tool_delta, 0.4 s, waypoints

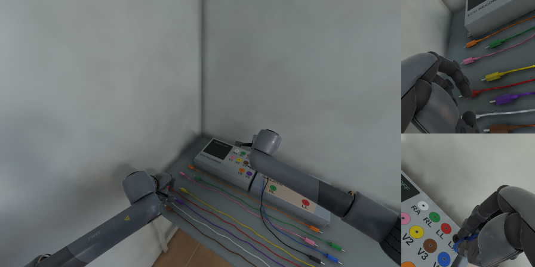R 239 517 534, 5 99 14, 33 -15 93, 1, tips 17 39 123, 24 57 125, 6 56 124, -14 43 56. L -132 588 375, 2 100 0, -18 0 -98, 8, tips 18 -29 108, 25 -64 109, 6 -44 75, -13 -40 67. Base. Camera 668, 0 61 80, 100 0 0

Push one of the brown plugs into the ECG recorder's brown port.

R490508531500499500499t503526488i499484493m500487493r500500500 L482515524501498500501t500500500i500501500m500500500r500500499 B500500500
